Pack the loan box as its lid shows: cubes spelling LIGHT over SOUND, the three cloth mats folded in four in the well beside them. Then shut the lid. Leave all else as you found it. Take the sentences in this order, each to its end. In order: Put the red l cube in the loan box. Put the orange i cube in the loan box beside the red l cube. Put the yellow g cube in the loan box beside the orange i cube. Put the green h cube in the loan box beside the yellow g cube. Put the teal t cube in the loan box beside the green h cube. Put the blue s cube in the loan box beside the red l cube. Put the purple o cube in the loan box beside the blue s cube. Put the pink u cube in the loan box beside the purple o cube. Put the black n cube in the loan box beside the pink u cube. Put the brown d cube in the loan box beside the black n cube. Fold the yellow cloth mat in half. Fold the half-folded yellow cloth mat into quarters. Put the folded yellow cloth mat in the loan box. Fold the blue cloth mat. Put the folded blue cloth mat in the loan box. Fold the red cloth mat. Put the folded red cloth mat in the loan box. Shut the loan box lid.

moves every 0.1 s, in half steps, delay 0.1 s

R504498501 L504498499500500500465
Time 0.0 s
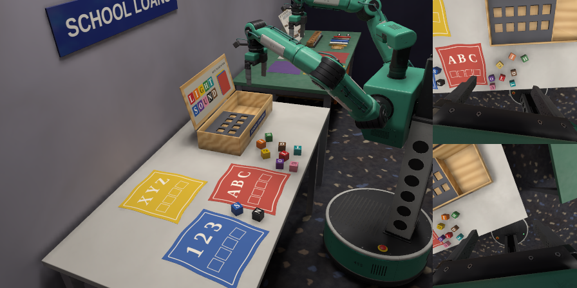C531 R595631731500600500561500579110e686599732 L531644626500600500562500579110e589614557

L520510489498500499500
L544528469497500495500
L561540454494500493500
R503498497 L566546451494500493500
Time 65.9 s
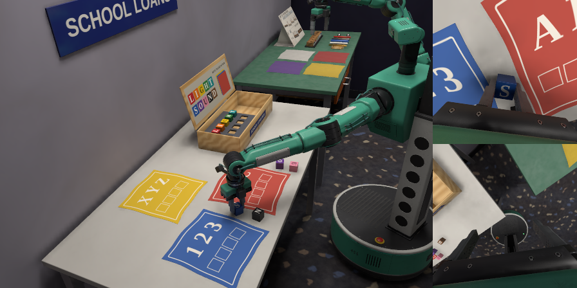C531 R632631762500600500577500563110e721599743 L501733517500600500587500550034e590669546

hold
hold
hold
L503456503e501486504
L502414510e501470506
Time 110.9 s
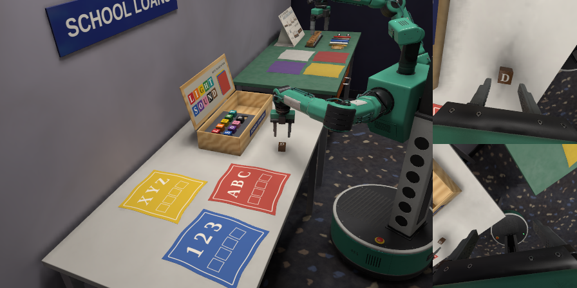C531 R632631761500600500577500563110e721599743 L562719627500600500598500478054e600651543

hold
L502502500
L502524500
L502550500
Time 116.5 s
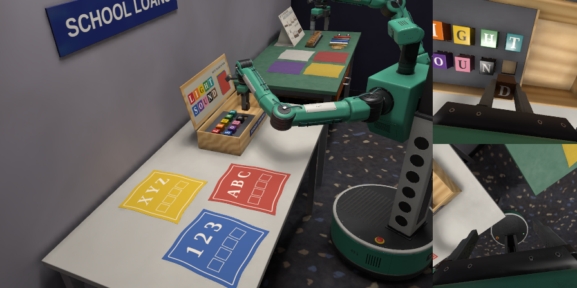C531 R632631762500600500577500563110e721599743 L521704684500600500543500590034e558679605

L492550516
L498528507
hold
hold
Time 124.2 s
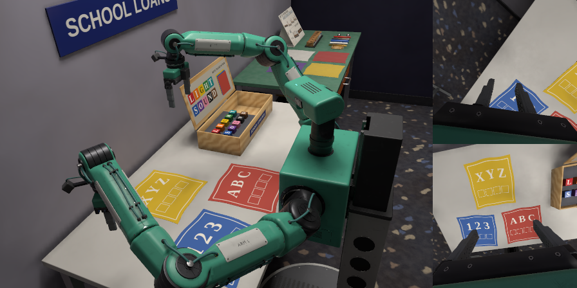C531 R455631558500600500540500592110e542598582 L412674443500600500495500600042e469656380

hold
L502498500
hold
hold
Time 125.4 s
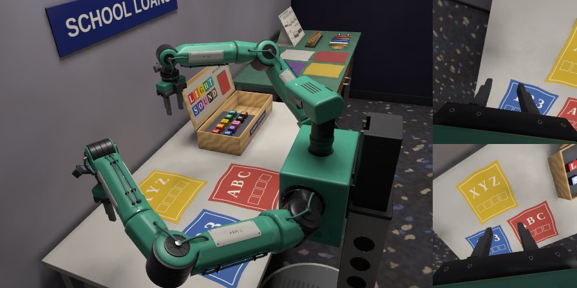C531 R447647564500600500568500573050e537604588 L409681462500600500536500593050e463652389

R481544521500530500500e472528519 L494516557500536500500
R480544519500530500500e473528517 L493518555500536500500
R479546522500530502500e473530517 L494518557500536500500
R479544522500528502500e474534519 L494516557500536500500
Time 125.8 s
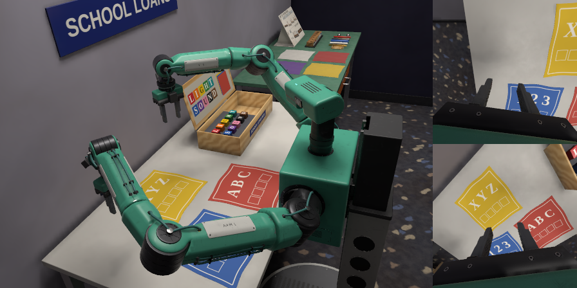C531 R442657569500600500583500556050e532609592 L407685474500600500560500580050e458652398

R481546521500528500500 L494518559500538500500
R480546519500530500500 L494518557500538502500
R480544519500530502500e475530508 L495516555500536502500
R480544519500530502500e473538515 L496516557500536500500
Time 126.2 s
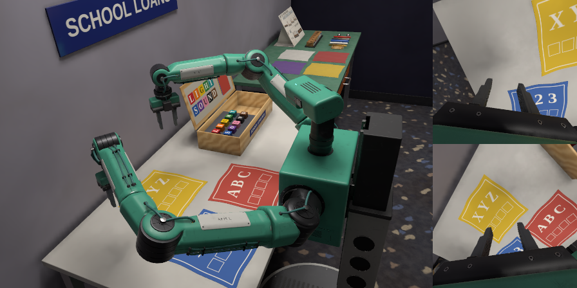C531 R437667573500600500593500537050e528615595 L405689486500600500579500561050e454653407

R481546521500530500500e472536513 L494516559500536500500
R479546522500530500500e472538511 L494518559500536500500
R478546520500530502500e472542513 L494518557502538500500
R480544519500530502500 L493518555502536500500
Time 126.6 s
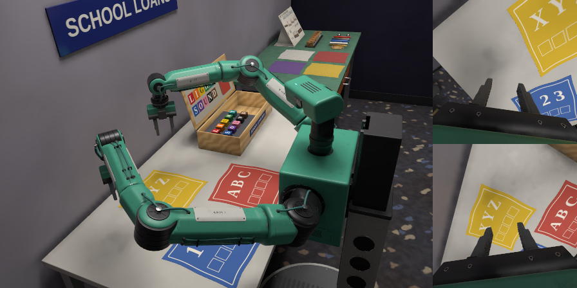C531 R432677577500600500599500515050e523622598 L403693498500600500593500537050e450654418

R481546521500530500500 L496516557500536502500
R481544521500528500500 L496516557500536502500
R480544519500528502500 L494516557500536500500
R480546519500530502500e473546509 L494516557500536500500e493506562
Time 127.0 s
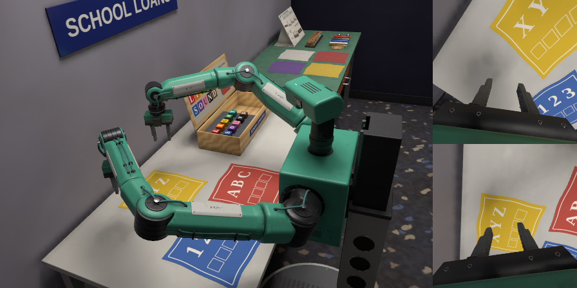C531 R427687581500600500600500494050e519628599 L401698510501600500599499511050e447656428

R478546520500530500500e473548507 L496518557500538502500e497506563
R479548522498528500500 L494518557500538502500
R478552518500526500500 L493520555500536500500
R477558516500522500500 L491522554500534500500
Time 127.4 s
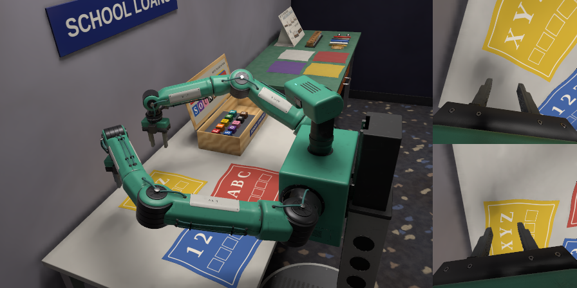C531 R422697586500600500596500472050e514636600 L399702522500600500599500483050e446658441

R473564515500516502500e468564498 L484536553500530502500
R471568517500512502500 L475550549500524502500
R471574515500510500500 L466566547500518500500
R472568513500508500500 L463570542500514500500
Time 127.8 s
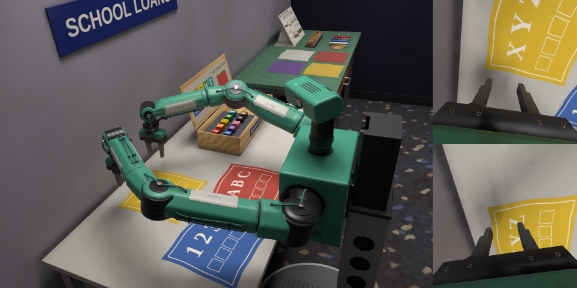C531 R415712589500600500592500461050e509647599 L394711533501600500593499463050e445662453

R483544508 L477548524500508502500
L494514508
hold
hold
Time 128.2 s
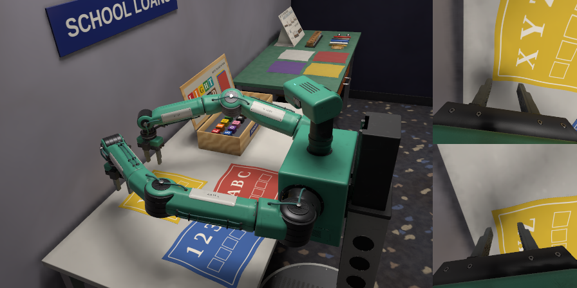C531 R412720590500600500591500459050e504655597 L389719538500600500591500459050e446668463

L502500500
Le504496507
hold
hold
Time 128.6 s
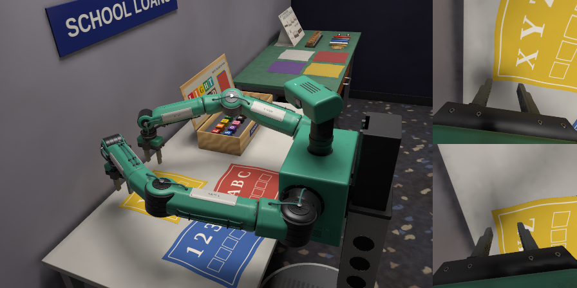C531 R412720591500600500591500459050e505655597 L389720538500600500591500459050e446668463

R506524499 L503524497
R507552496 L503552495
R507568496 L503566495
R507562496 L505562495
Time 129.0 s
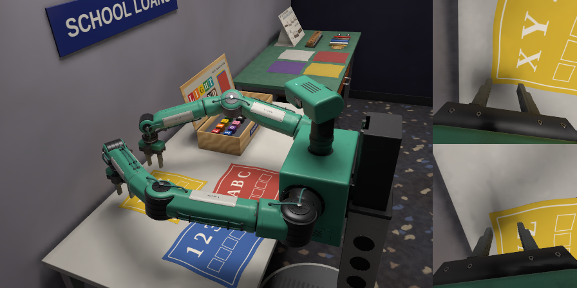C531 R412727590500600500591500459050e504657598 L390727537500600500591500459050e445670462

R508544498 L505542497
R506524499 L503524497
R504514499 L504514499
R502512500 L504512499
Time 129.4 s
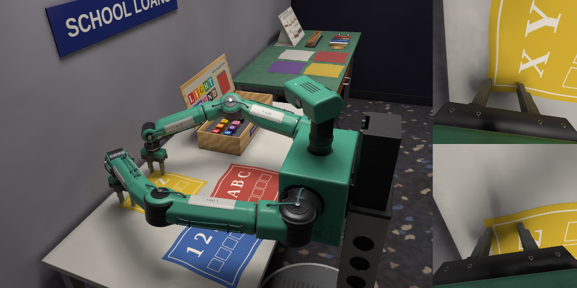C531 R413735590500600500591500459050e504661599 L390735536500600500591500459050e444675460

R502508500 L502506500
hold
R502506500500500500500
hold
hold
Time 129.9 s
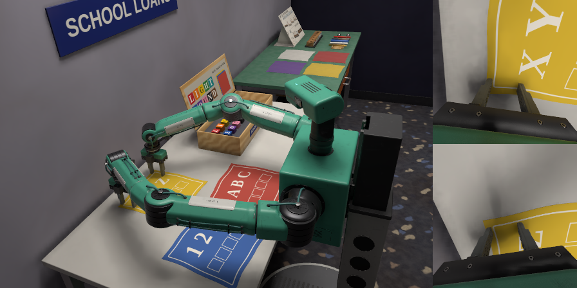C531 R413736590500600500591500459050e504662599 L390737536500600500591500459050e444677461

hold
hold
L501498498
hold
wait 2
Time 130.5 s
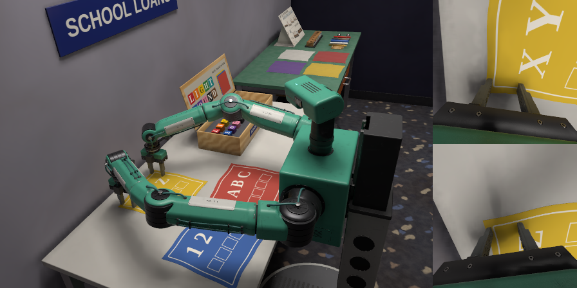C531 R413736590500600500591500459050e504662599 L390737536500600500591500459050e444677460

R504504499500500500497 L502498501500500500497
R504502499
R502502500500500500497 L502498500
L502498500500500500497
R504502499500500500497
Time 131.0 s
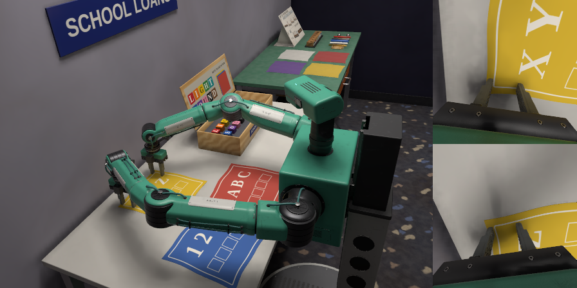C531 R413736590500600501591500459044e504662599 L390737536500600500591500459047e444677460

L502498500500500500497
R502502501500500500497
L502498500500500500497
R504502499498500500497
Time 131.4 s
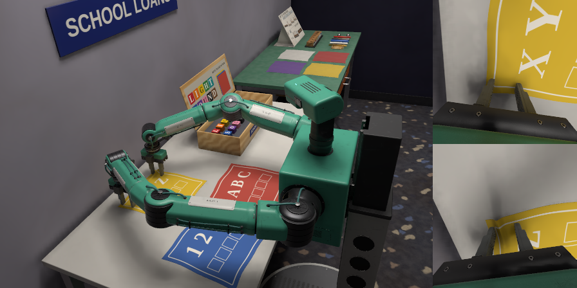C531 R413736590500600501591501459038e504661599 L390737536500600500591500459041e444677460

R504502499 L504498499500500500497
R502502500500500500497
L502498500500500500497
R504502499500500500497
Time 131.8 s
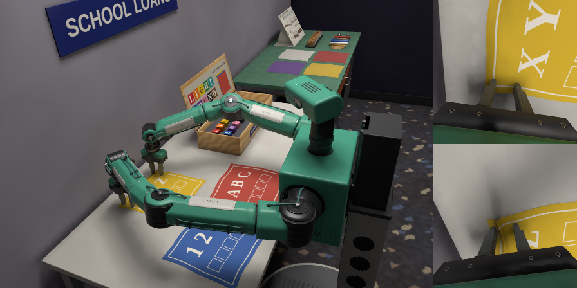C531 R413736590499600500591501459032e504662600 L390737536500600500591500459035e444677460

L502498500500500500497
R504502501500500500497
L502498500500500502497
R502502500500500498497
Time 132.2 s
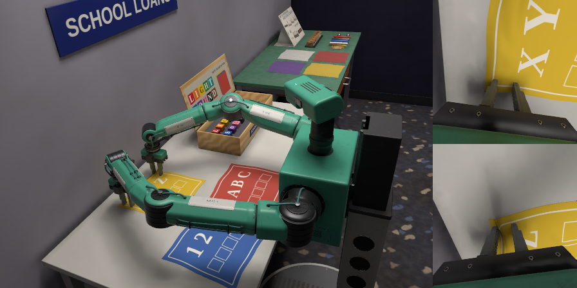C531 R413736590499600500591501459027e504661600 L390737536500600500591500459029e444677460

L502498500500500500497
R502502500500500500497
L502498500500500500497
R504502499500500500497
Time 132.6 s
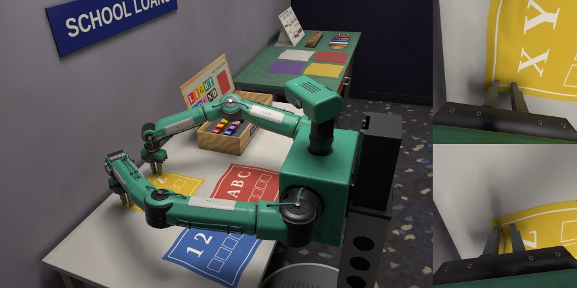C531 R413736590500600500591500459021e504662599 L390737536500600500591500459023e444677460

L504498499500500500497
R504502499500500500497
L502498500500500500497
R504502501500500500497
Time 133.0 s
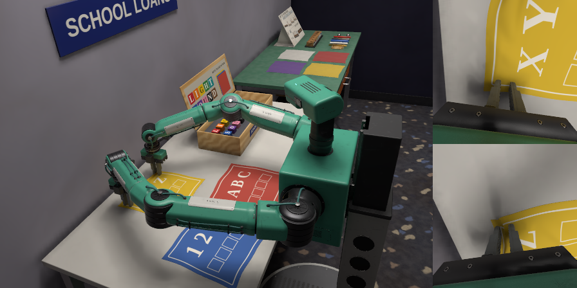C531 R413736590500600500591500459016e504662599 L390737536500600500591500459017e444677460

L502498501500500500497
R504502499500500500497 L502498501500500500536
L502496501
R504502499500500500497 L500492502
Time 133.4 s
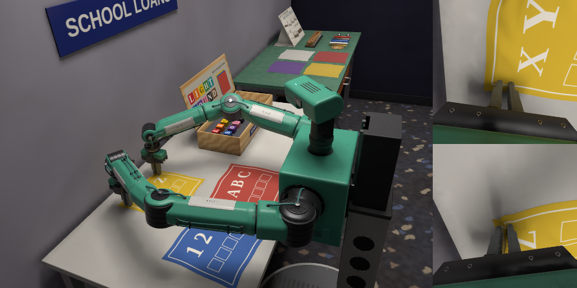C531 R413736590500600501591501459011e504661600 L390737536500600500591500459011e444677460

L499490504
R502502501500500498497 L499492504
hold
hold
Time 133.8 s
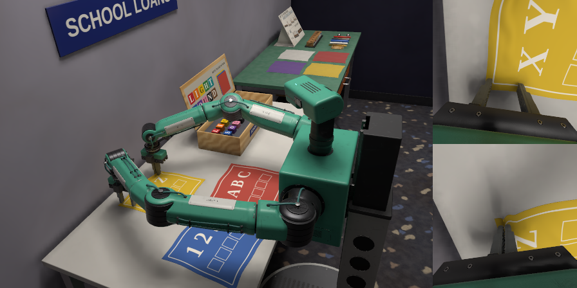C531 R413736590500600500591500459003e504662599 L389735537500600500591500459050e445676462

R504502499 L502504500
L502512501
R504502499500500500507 L502512501
hold
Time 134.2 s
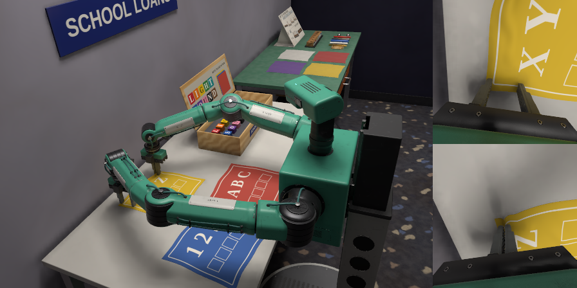C531 R413736590500600500591500459003e504662599 L389737537500600500591500459050e445677462

hold
hold
hold
L502502500500500500497
hold
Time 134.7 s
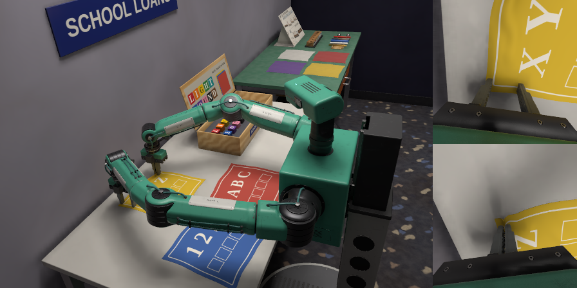C531 R413736590500600500591500459003e504662599 L389737537500600500591500459049e445677462

L501502498500500500497
Le502500508
L504504499500500500497
hold
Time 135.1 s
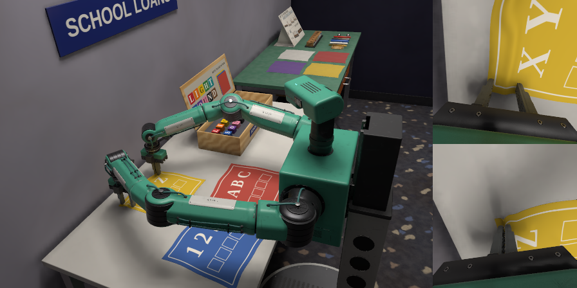C531 R413736590500600500591500459003e504662599 L389737537500600500591500459041e445677462

L502502500500500500497
hold
L501504498500500500497
hold
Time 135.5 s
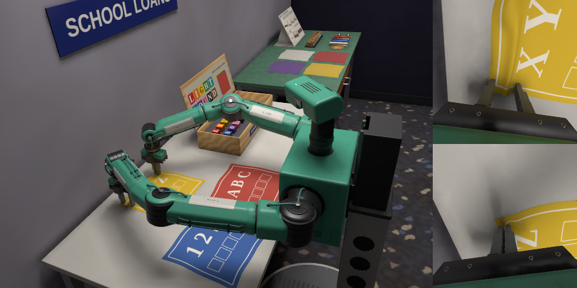C531 R413736590500600500591500459003e504662599 L389737537500600500591500459036e445677462

L501502498500500500497
hold
L502504500498500500497
hold
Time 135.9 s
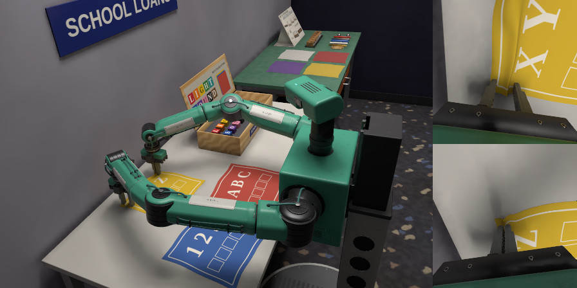C531 R413736590500600500591500459003e504662599 L389737537500600501591500459030e445677462

L502502500500500500497
hold
L503504497500500500497
hold
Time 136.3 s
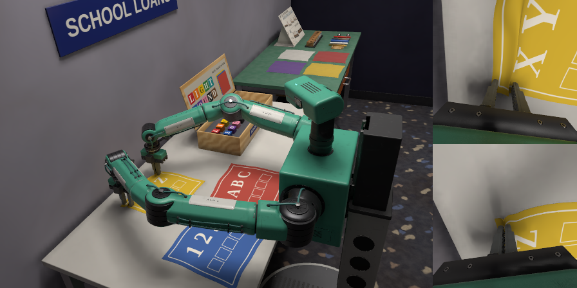C531 R413736590500600500591500459003e504662599 L389737537500600500591500459024e445677462

L502502500500500500497
hold
L502504500500500500497
hold
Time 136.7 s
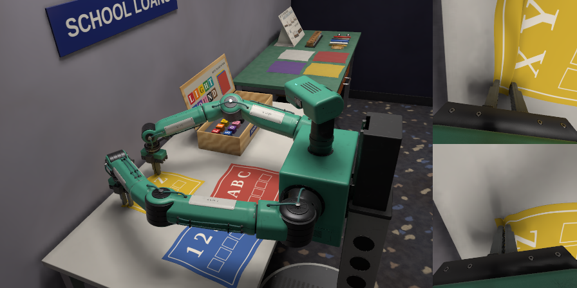C531 R413736590500600500591500459003e504662599 L389737537500600501591500459019e445677462

L501502498500500500497
hold
L501504498498500500497
hold
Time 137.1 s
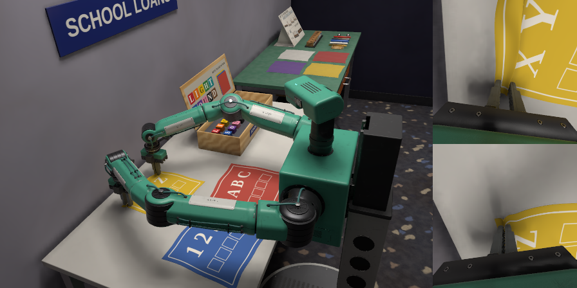C531 R413736590500600500591500459003e504662599 L389737537500600501591500459014e445677462

L502502500500500500497
hold
L503504497500500500497
hold
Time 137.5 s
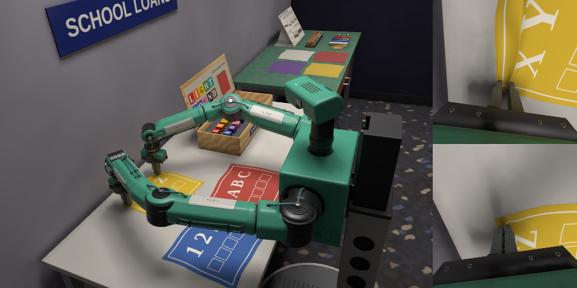C531 R413736590500600500591500459003e504662599 L389737538500600501591500459009e445677462

L501504498500500500497
hold
hold
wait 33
R518480491500500500504 L516482490498500500497
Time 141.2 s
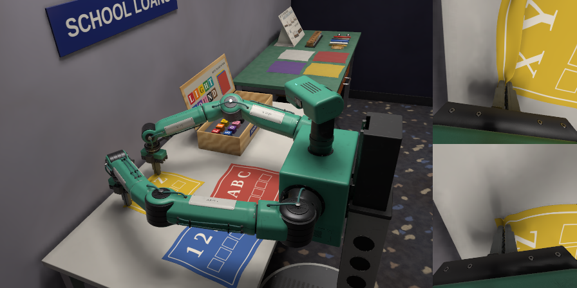C531 R413736590500600500591500459003e504662599 L389737537500600501591500459003e445677462

R533458484 L531460482
R541444482e525446518 L538448480500500500500
R542448479 L538454480500500500504
R540456480 L536460481
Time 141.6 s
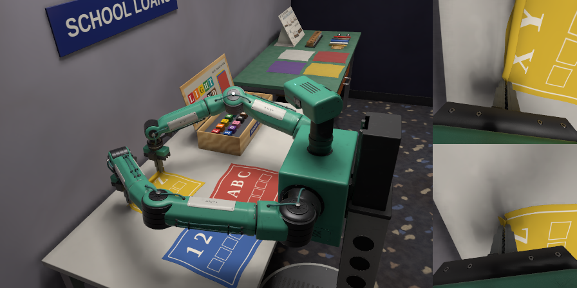C531 R418729587500600501591501459003e508654603 L394731535499600500591501459002e444673455

R538462480 L536466481500500498500e501480469
R539464482 L534468481e500480475
R541466482 L534470481e501482477
R541470482 L536472481
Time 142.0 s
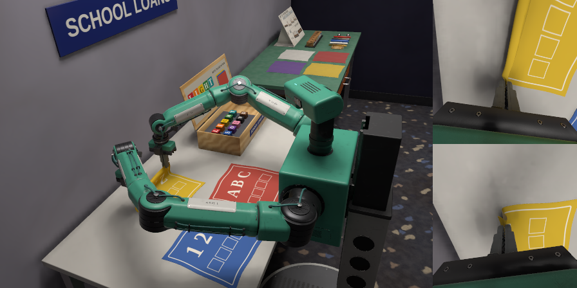C531 R426721583500600501591500459003e514644607 L401724531500600500591500459003e444668447

R540478480 L537480483
R540494480 L536496481
R538510480 L536508481
R539520482 L536518481
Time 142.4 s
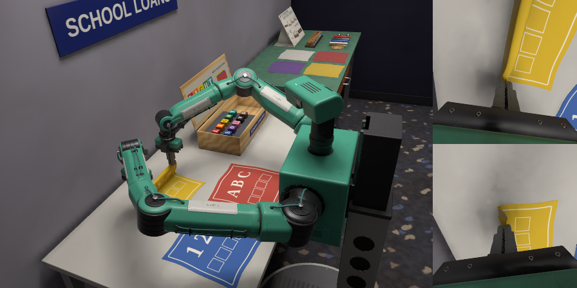C531 R434717579500600500591500459003e519638610 L409720527500600500591500459003e444666440

R539524482e510494508 L534524481
R540528480 L535528483
R540534480 L536530481
R541536482 L536534481
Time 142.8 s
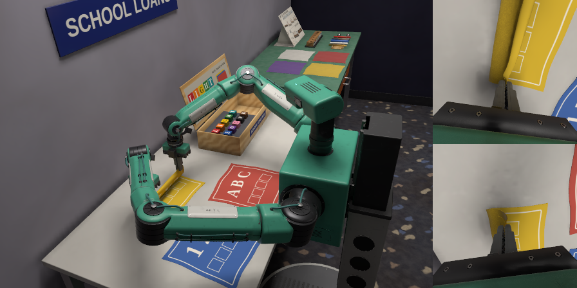C531 R443722575500600500591500459003e522636612 L416725523500600500591500459003e444668434

R541538482e502518518 L534536481
R540540480e501528522 L537538483
R536540481e498526517 L535536483
R522524490 L522522488
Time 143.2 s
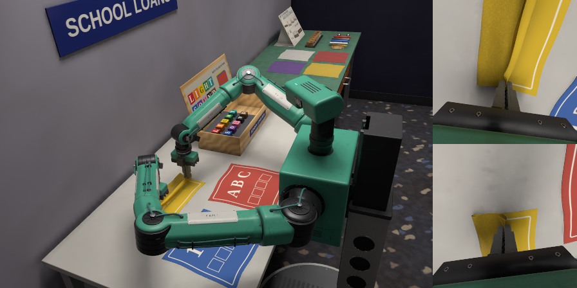C531 R451731571500600500591500459003e523639615 L424733520500600500591500459003e444672429

hold
R504500499
hold
R502500500500500500540 L502498500500500500540
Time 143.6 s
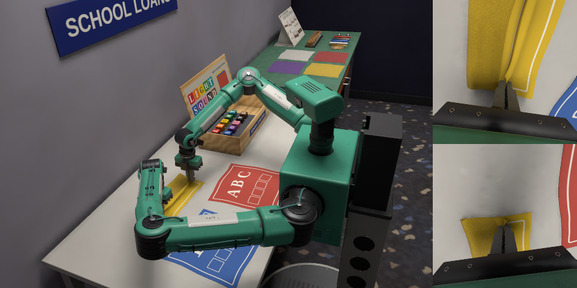C531 R453734570500600500591500459003e523640616 L426736518500600500591500459003e444673427

R502500500500500500540 L502498500500500500540
R502498500500500500540 L502498500500500500540
R502498501500500500540 L502498500500500500531
R502498501500500500540
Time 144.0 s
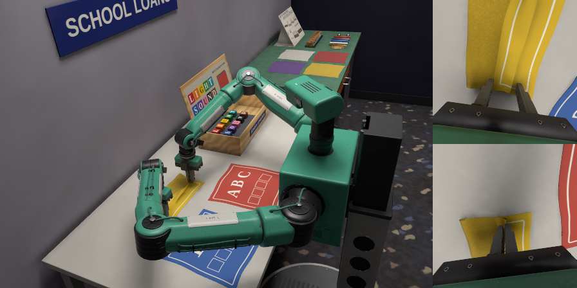C531 R453734569500600500591500459013e523640616 L426736518500600500591500459055e444673427

R502498500500500500535
hold
hold
hold
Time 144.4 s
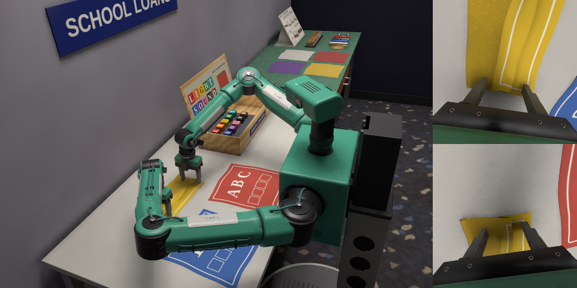C531 R453734569500600500591500459070e523640616 L426736518500600500591500459070e444673427

R510498498 L508498498
R517498494 L515498494
R520498491 L520498491
R520498491 L522498490e502494491
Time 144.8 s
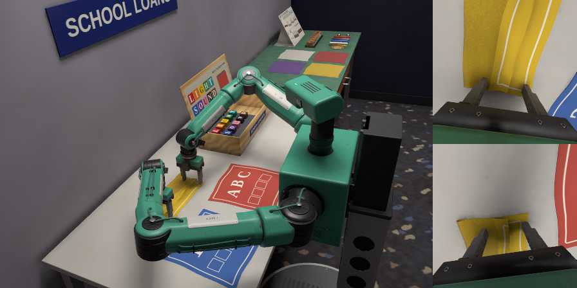C531 R455734569500600500591500458070e524639617 L428736517500600500591500459070e444673426

R521498493 L520498491
R517498494 L519498493
hold
R504498499
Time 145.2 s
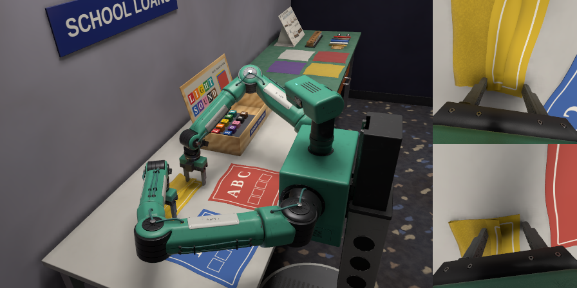C531 R459734567500600500591500459070e525638617 L432736516500600500591500459070e445672424

hold
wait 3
R504498499
hold
hold
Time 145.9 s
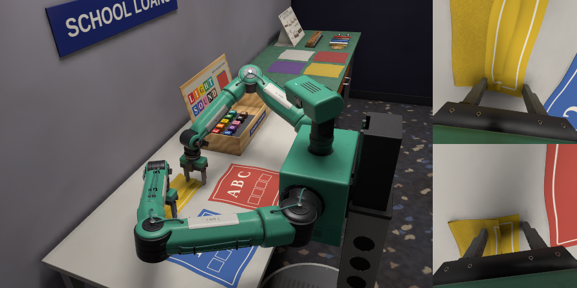C531 R459734567500600500591500459070e525638617 L432736516500600500591500459070e445672424

hold
R512498497 L511498495
R519500493 L522498490
R522500490 L526498487
